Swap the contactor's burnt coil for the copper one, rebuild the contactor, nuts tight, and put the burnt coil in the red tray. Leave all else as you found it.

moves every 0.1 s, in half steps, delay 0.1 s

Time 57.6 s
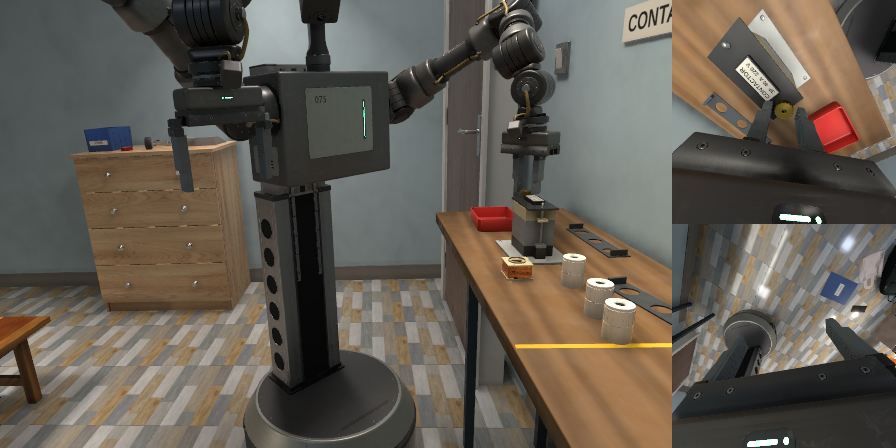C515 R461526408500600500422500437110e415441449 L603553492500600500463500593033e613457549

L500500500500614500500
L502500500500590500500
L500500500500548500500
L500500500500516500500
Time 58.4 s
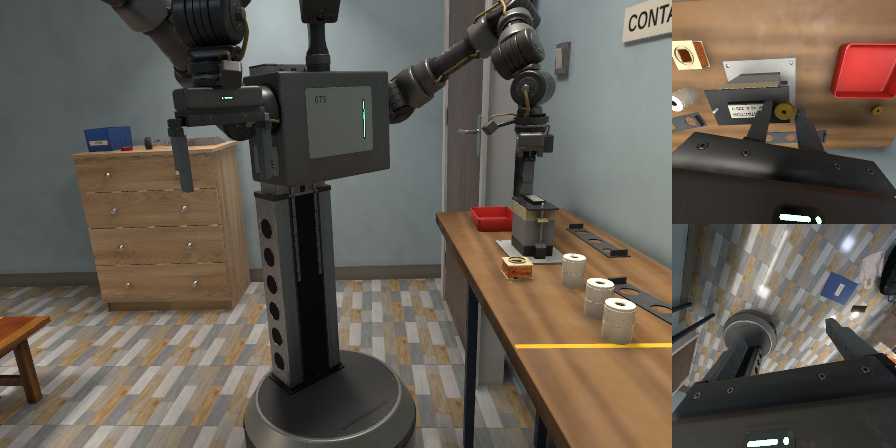C515 R461526408500600500422500437110e415441449 L603553492500600500534500594033e612456549

hold
hold
hold
L500500500500474500500
L500498500500432500500
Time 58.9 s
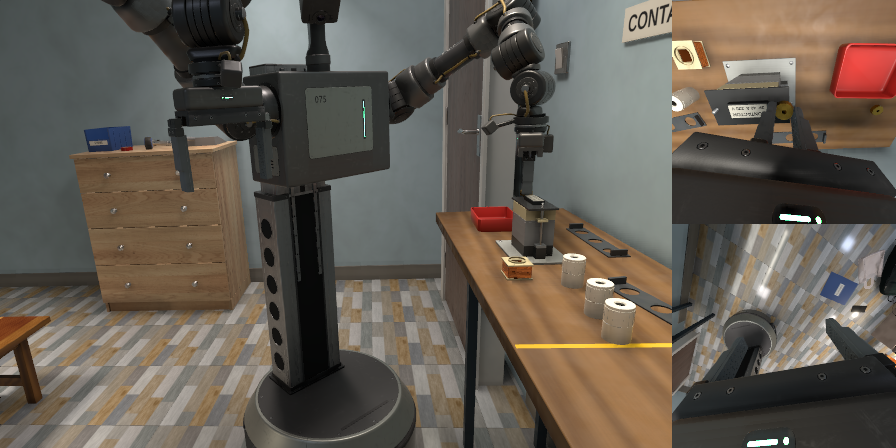C515 R462526408500600500422500437110e415441449 L603553492500600500534500594022e612456549

L500498500500398500500
L500498500500386500500
L500498500500382500500
L500498500500384500500
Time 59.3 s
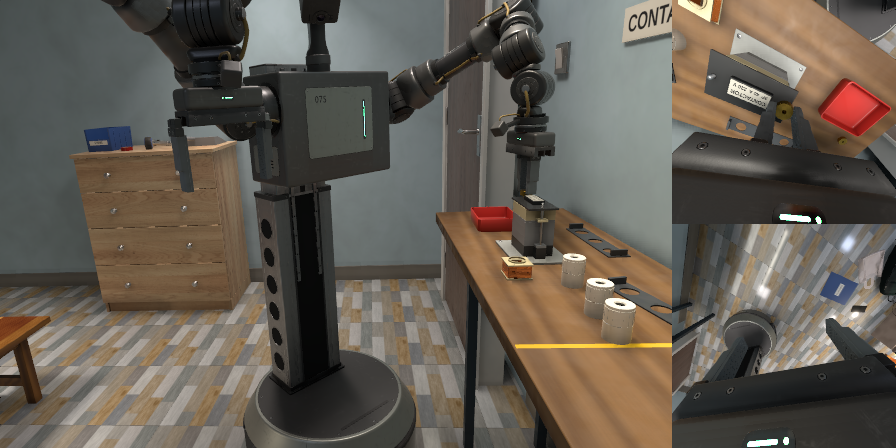C515 R462526408500600500422500437110e415441449 L603553492500600500474500597022e614459549

L500498500500384500500e510514502
L500498500500382500500
L500498500500382500500
L500498500500382500500
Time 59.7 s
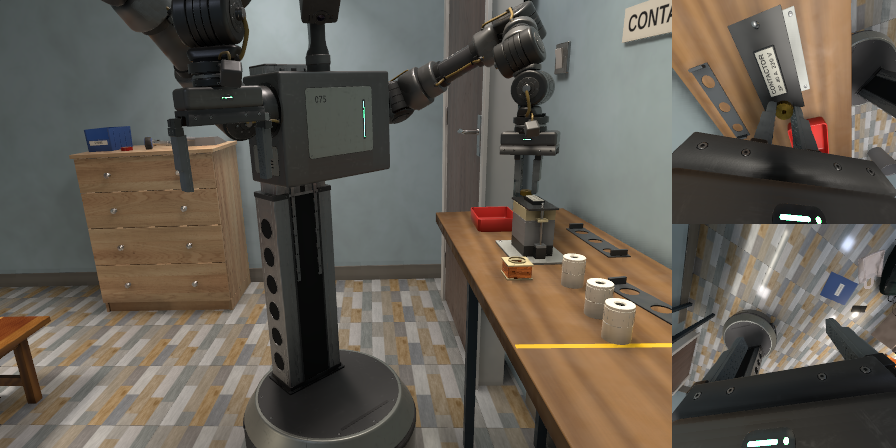C515 R461526408500600500422500437110e415441449 L603553492500600500412500548022e617463549

L500498500500384500500e506508501
L500498500500382500500e500496502
L500498500500382500500
L500498500500384500500e498496502
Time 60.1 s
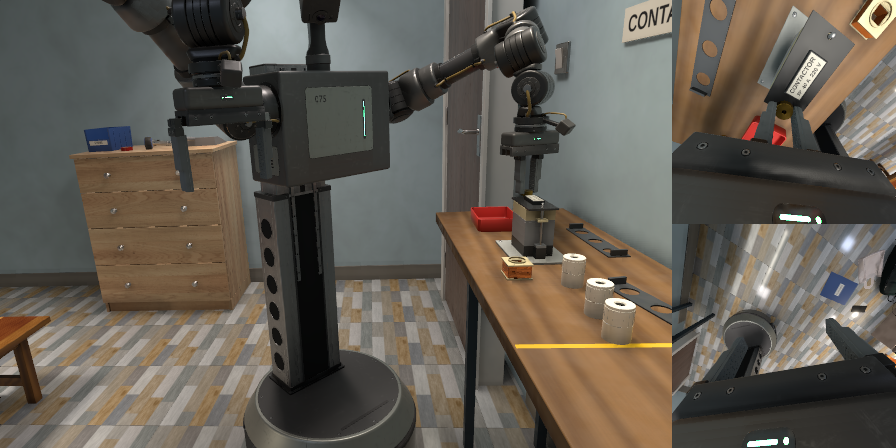C515 R461526408500600500422500437110e415441449 L603553492500600500405500468022e618465549

L500498500500384500500e498494502
L500498500500384500500
L500498500500384500500e498496500
L500498500500382500500
